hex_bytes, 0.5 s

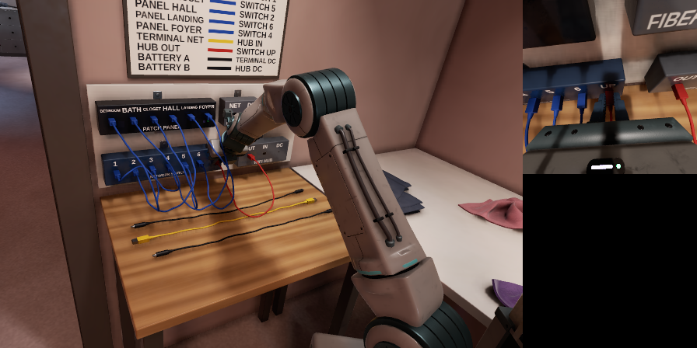R -90 445 953, -34 71 61, 87 0 49, 14. Base. Camera 555, 5 45 89, 99 -11 0

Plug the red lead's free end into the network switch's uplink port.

8097FD7B280B7F87FAC8B800800800
